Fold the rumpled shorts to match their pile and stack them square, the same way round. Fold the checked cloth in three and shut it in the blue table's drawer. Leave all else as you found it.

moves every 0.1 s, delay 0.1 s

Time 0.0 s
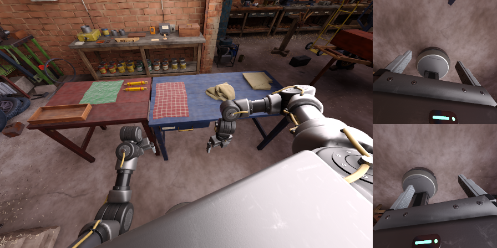C551 R547669337500600500593500536110e603577338 L440669326500600500593500537110e439636251

hold
L499499501501500501500
L495496507503500503500
L489490516507500506500
L483482527513500509500
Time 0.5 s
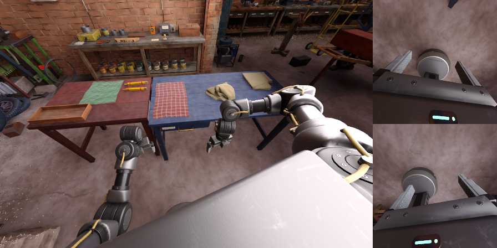C551 R547669337500600500593500536110e603577338 L437666330494600507593503537110e436636252

L478473536519500512500e474494508
L477464543524501514500e466491511
L480456547527502515500e458486512
L485450547530505513500e452482513
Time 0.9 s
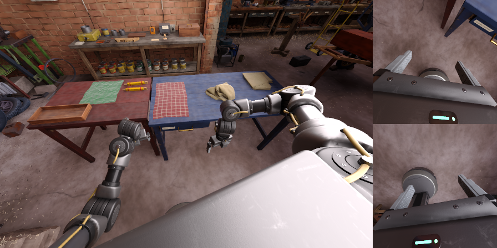C551 R547669337500600500593500536110e603577338 L429653346477590536592509538110e422631257

L493447544531510510500e447477512
L502450535530514507500e442472509
L509459522525517504500e439465507
L513474506517520500500e440461503
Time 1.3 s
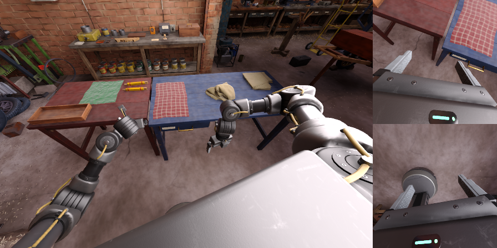C552 R547669337500600500593500536110e603577338 L429633361477565573597507525110e399620261

L511490490509522497500e440456498
L503509472499521495500e441453492
L490525455489517493500e444451487
L476535440481511493500e449449482
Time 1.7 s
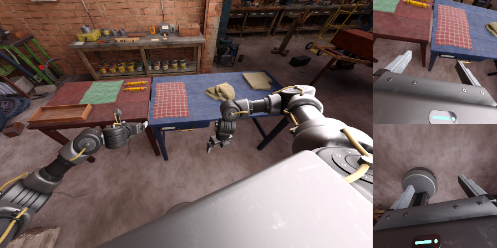C551 R547669337500600500593500536110e603577338 L430635351502563577600501497110e375601259

L461540427474504494500e453449478
L451538417470497494500e460451474
L445532411468491496500e465455472
L444524409468487497500e472459471
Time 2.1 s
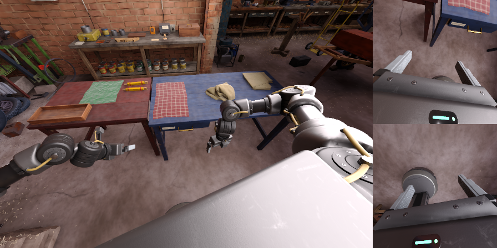C551 R547669337500600500593500536110e603577338 L409651314507590543600491504110e358581248

L449516413470485499500e478466473
L455509419473483500500e484473475
L463504428477484501500e487477477
L473500443482486501500e491482482
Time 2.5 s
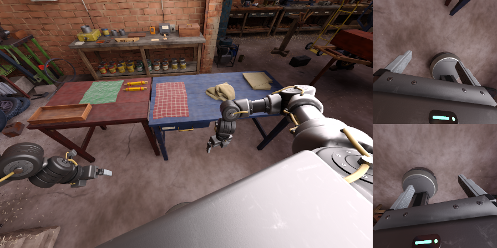C551 R547669337500600500593500536110e603577338 L391654282501599510596496529110e350569236

L481498458486489501500e494487488
L490498475491494501500
L496499491496498500500
hold
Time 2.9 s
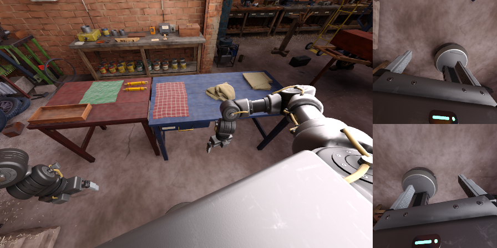C551 R547668337500600500593500536110e603577338 L388654273500600500593500537110e348565232

hold
L501500500
hold
B501500496
B502500489
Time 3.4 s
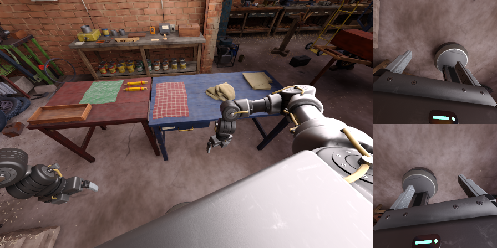C551 R547668337500600500593500536110e603577338 L388654273500600500593500537110e348565232

B503500480
R501500500 B505500471
L501500501 B507500463
B508500455
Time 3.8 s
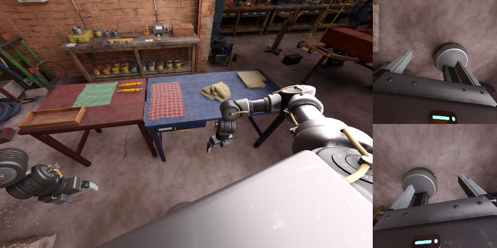C551 R547668337500600500593500536110e603577338 L388654273500600500593500537110e348565232

B509500448
R501500500 L501500501 B510499441
B511499435
B512499429
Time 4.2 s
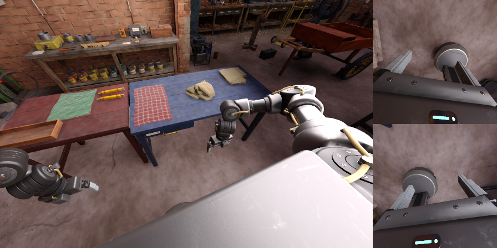C551 R548668337500600500593500536110e607577336 L388654273500600500593500537110e349565237

B513499427
B514499422
B515499419
B515499418
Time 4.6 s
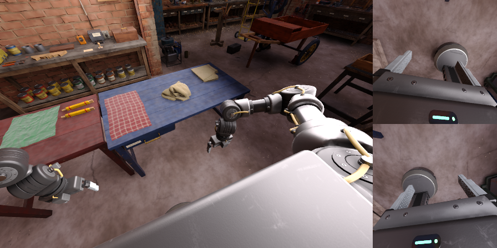C551 R548668337500600500593500536110e607577336 L388654273500600500593500537110e349565238

R501500499 B515499416
B514499417
B515499417
L500499500 B514499419
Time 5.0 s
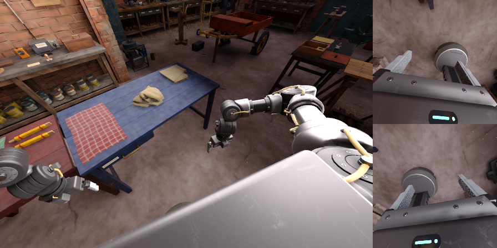C552 R548668337500600500593500536110e607577336 L388654273500600500593500537110e349565238

B514499422
R500500500 L500500500 B513499425
R500500500 B512499431
B511499436
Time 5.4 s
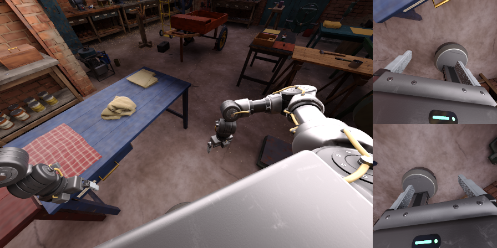C552 R548668337500600500593500536110e604577338 L388654273500600500593500537110e348565232

B511499441
B510499448
L500500499 B508499455
R499500500 B506499463
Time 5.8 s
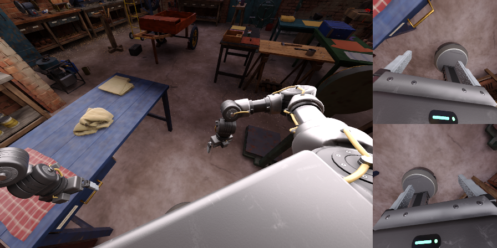C552 R548668337500600500593500536110e605577337 L388654273500600500593500537110e348565235

B505499470
L499499498 B504500479
B502500488
R499499500 L499500499 B502500495
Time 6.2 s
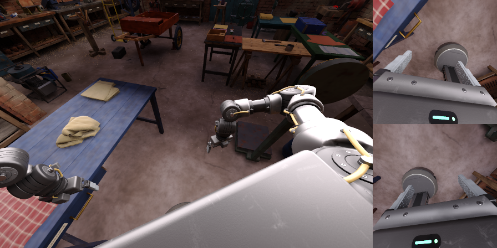C551 R547668337500600500593500536110e603577338 L387653273500600500593500537110e348565233

R499499500 B506500499
B513500500
B522500501
R499502503 B530500501
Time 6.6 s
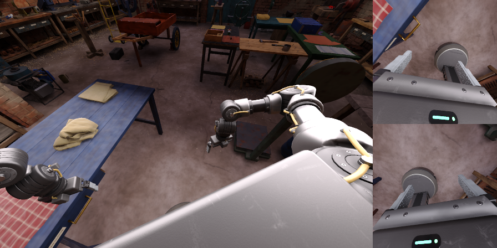C551 R547668338500600500593500536110e602577341 L387653273500600500593500537110e347565235

B538500502
B546500502
B552500502
B558500501
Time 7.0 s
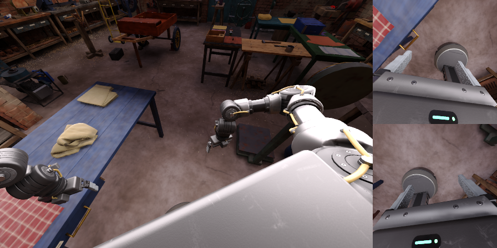C551 R547668337500600500593500536110e603577339 L387653273500600500593500537110e348565233

B562500501
B566500501
B569500501
B572500500
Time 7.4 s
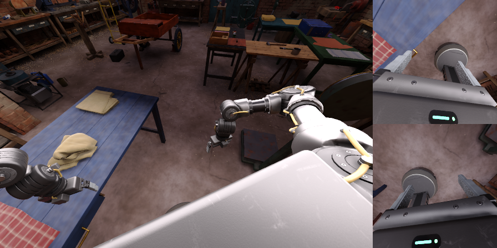C551 R547668337500600500593500536110e603577339 L387653273500600500593500537110e348565233

B571500500
B572500500
B571500501
B569500501
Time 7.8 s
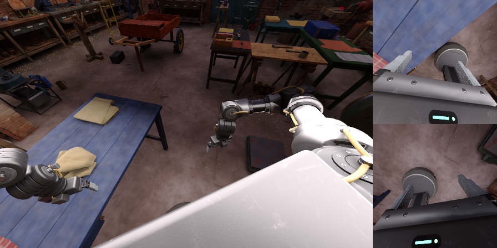C551 R547668337500600500593500536110e602577342 L388654273500600500593500537110e347565236

B565500500
B560500500
B554500500
B549500500
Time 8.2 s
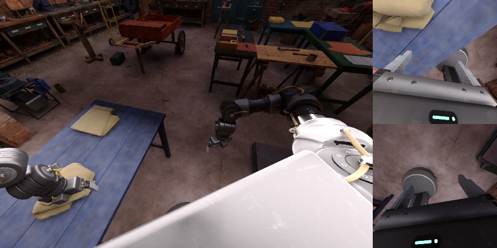C552 R547669337500600500593500536110e603577337 L388654272500600500593500537110e348565231

B543500500
B536500500
B527500500
B519500500
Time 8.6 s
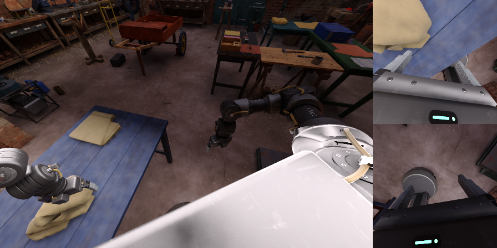C552 R547669336500600500593500536110e604577337 L388654272500600499593500537110e349565231

B511500500
B504500502
B501500508
B503500517
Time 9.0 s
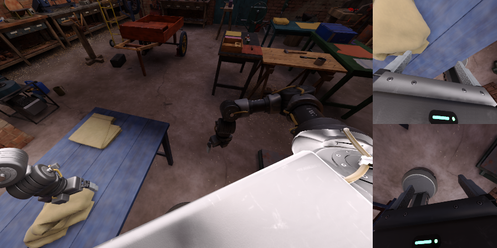C552 R547668337500600500593500536110e602577339 L388654273500600500593500537110e348565231

B506500528
R498500501 L498501500 B509500539
B511500548
B512501556
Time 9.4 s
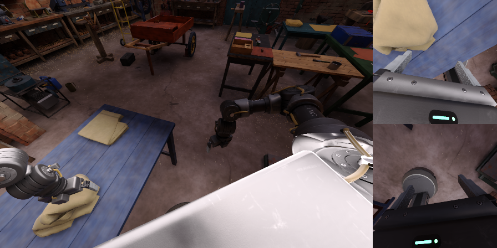C552 R547668337500600500593500536110e603577338 L387654272500600500593500537110e348565231

R499499500 B513501564
B515501570
R499500500 L500500499 B517501574
B517501578
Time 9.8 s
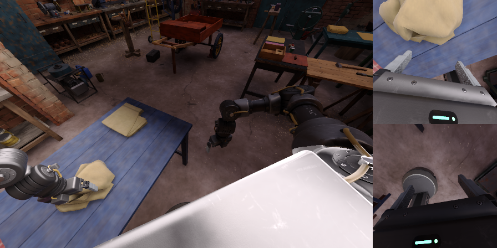C551 R547668337500600500593500536110e603577339 L387653273500600500593500537110e348565232

L499501500500499500500 B518501582
B518501583
B518502583
B517502582
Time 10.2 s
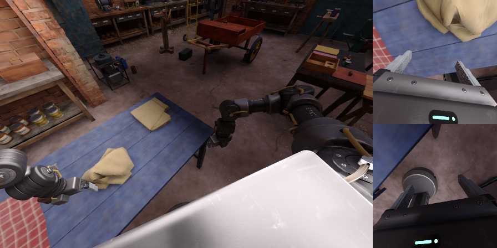C552 R547668337500600500593500536110e598577342 L387654272500600500593500537110e347565227

B517502578
B516501572
B515501567
L501499500 B513501562
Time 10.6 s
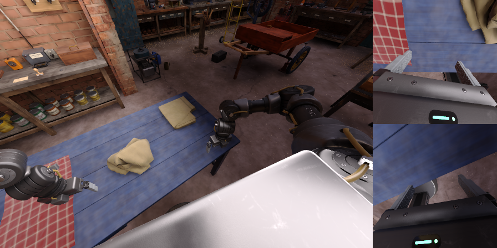C552 R547668337500600500593500536110e603577338 L387654272500600500593500537110e348565231

B512501555
B510501546
R501500499 B508501535
B506501526
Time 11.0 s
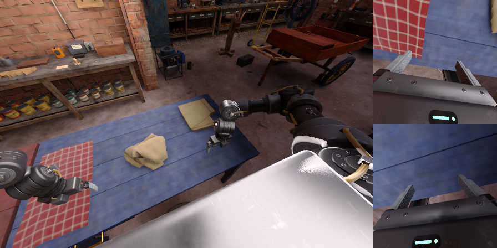C552 R547668337500600500593500536110e603577338 L388654272500600500593500537110e348565231

L502499500 B503501515
R502500500 L502499501500501501500
hold
hold
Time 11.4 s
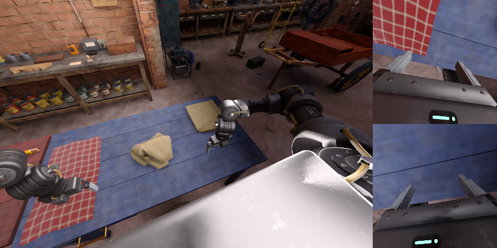C551 R547668337500600500593500536110e603577338 L388654273500600500593500537110e348565232

hold
hold
R494499498501498500500 L504501504501503500500 B500500500
R488497495501495501500 L509500508502506500500e503498511
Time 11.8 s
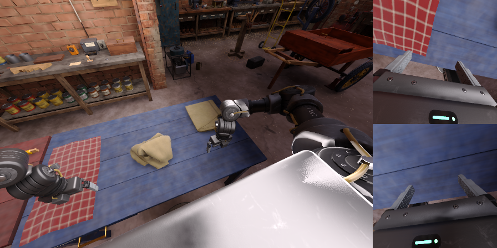C551 R547668337500600500593500537110e603577338 L388654273500600500594500535110e348566233

R481495493502492502500e485498508 L515501513502510500500e505495519
R475494492502489502500e478494512 L520501517503513500500e507494526
R469494490503487502500e473496513 L523502521504515499500e508494529
R466493488503486503500e469495514 L524501523504516499500e511497527
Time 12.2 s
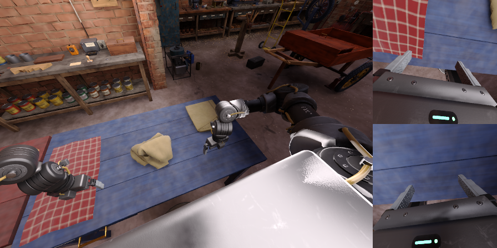C551 R536666333497600503586501551110e594576343 L396654280500600505598499518110e351563243

R465493488503486503500e466493514 L525501523504517500500e512502527
R465492488503485503500e466495512 L527501523505517500500e513505526
R466492488503485503500e465499508 L527502523505517500500
R466492487503486503500e466500507 L527502524505518499500
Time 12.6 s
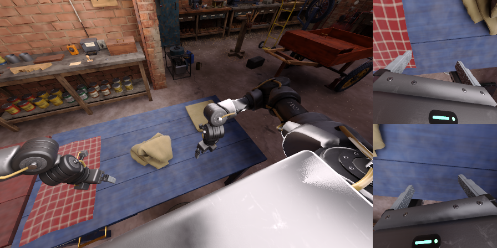C551 R524663329492599506575502566110e579574348 L405655289502599510600498496110e356565254

R466493487503486503500e461493507 L527501524504518499500
R466493488503486503500e462489507 L526501523504517500500
R467493489503486503500 L525501521504515500500
R471493489503488503500 L522502519504514499500
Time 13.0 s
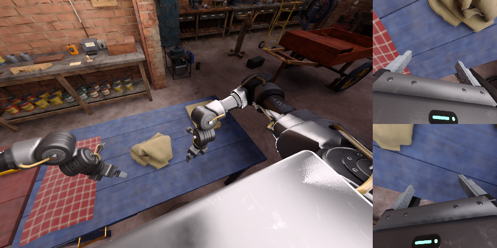C551 R508660323486599509558501582110e564571350 L418656300506599515595499469110e363567263

R479495491502491502500 L517501515503511499500
R485496494502493501500 L512500510502508500500
R491498497 L507500505
L502500502501501500500
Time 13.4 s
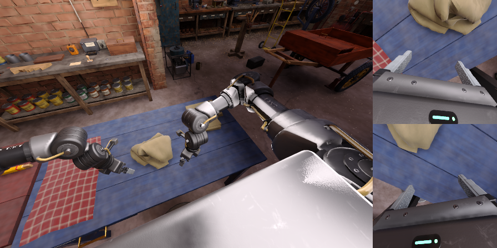C551 R501659320483598510549499587110e557571350 L423656304508598517590500457110e366568267

hold
hold
R498502501500497500497
R494505503499494499490
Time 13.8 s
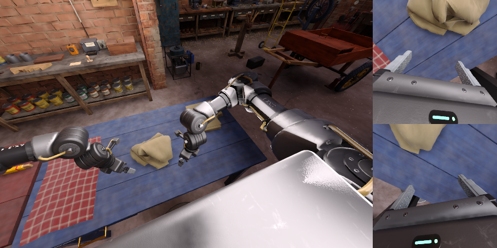C551 R500659320483598510549499587110e557572350 L423656305509598518590500457110e365568267

R490508505499490498500
R488510507500487497482
R486512508500484497500
R484513509500483497492
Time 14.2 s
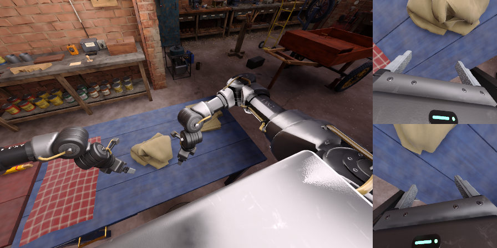C551 R496662323485599507534499594091e554573349 L423656305509598518590500457110e365568267

R484513509500482496500
R484513510500482496492
R483513509500482497500
R484513509500482497492e480500497
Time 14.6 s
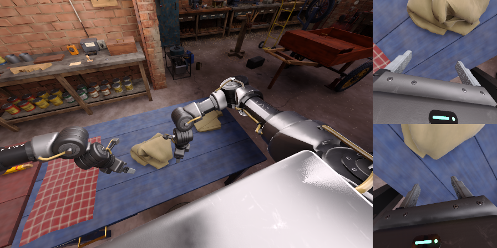C551 R489668327489599503509498600075e547575348 L423656305509598518590500457110e365568267

R484513509500482496500
R483513510500482496492
R483513510500483497500
R484513510501483497494
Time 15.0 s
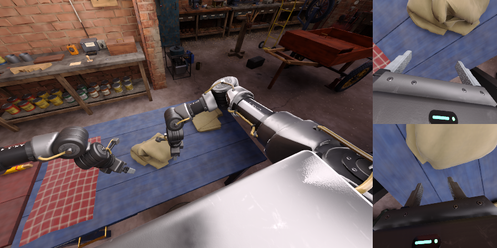C551 R481674331494600500479499598059e537576346 L423656305509598518590500457110e365568267

R486512509501484497500
R487511508500485497496
R490508506500488498500
R493506504500492498500
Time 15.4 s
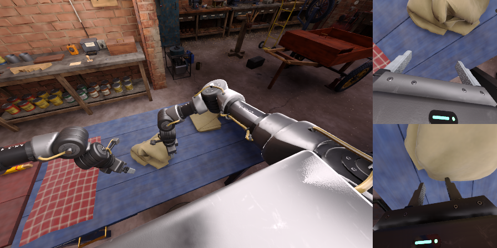C551 R476679334498600499461500592049e528577343 L423656305509598518590500457110e365568267

R496503502500496499500
R499501501
hold
hold
R500504500
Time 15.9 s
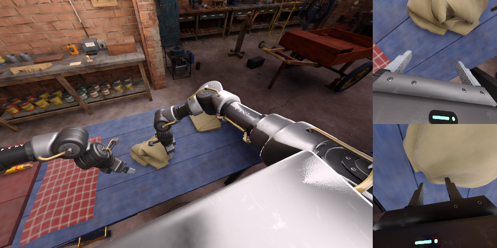C551 R475680335500600499456500590049e526577342 L423656305509598518590500457110e365568267

R499508500
R499512500501500500500
R499515500
R500517500
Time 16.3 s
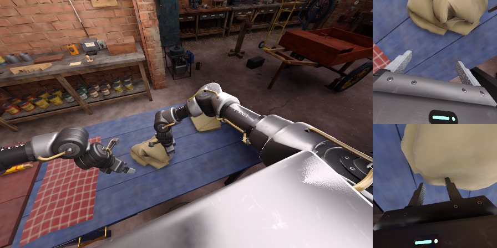C551 R475684335500600500456500590049e525580341 L423656305509598518590500457110e365568267

R500516500
R499513500
R499510500
R500507500
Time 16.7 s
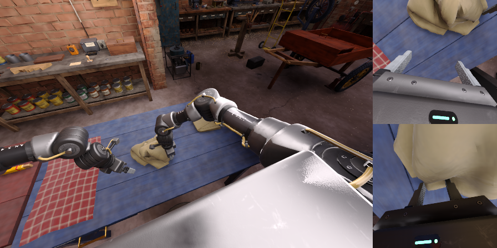C551 R474689336499600500456499590049e524584339 L423656305509598518590500457110e365568267

hold
hold
hold
hold
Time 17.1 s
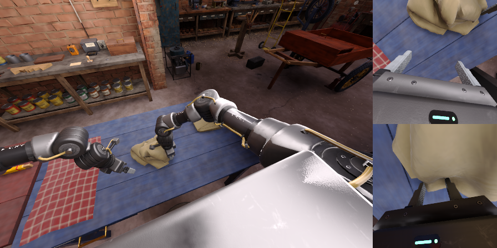C551 R474689336499600501456498590049e524584339 L423656305509598518590500457110e365568267

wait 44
R500505499499500499493
R500504499499500499490
R501504499499500499490
R501504499498500499490
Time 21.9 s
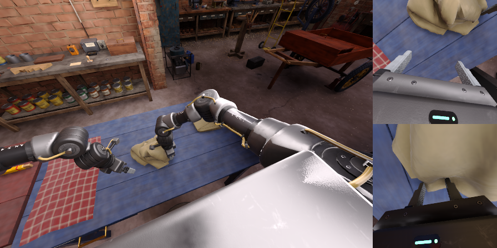C551 R474689336499600502456498590039e524584339 L423656305509598518590500457110e365568267

L500500500
R501503498499499499493
hold
hold
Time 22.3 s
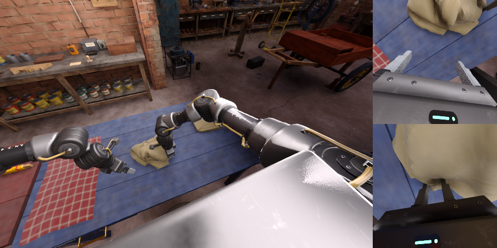C551 R474689336499600501456498590029e524584339 L423656305509598518590500457110e365568267

R501503498499500499500
R501503498499500499492
hold
hold
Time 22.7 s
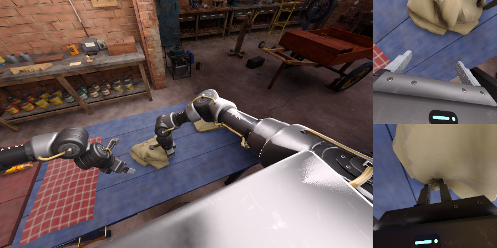C551 R474689336499600501456499590022e524584339 L423656305509598518590500457110e365568267

hold
R500503499499500499492
hold
R501503499499500500492
R501503499499500500493
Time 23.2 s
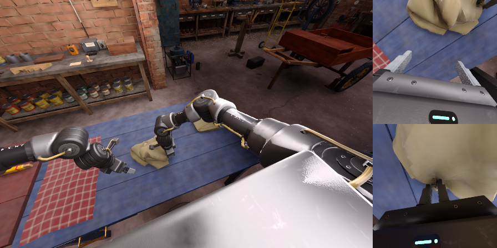C551 R474689336500600501456499590007e523584339 L423656305509598518590500457110e365568267

hold
hold
hold
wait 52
R502497500e499495502
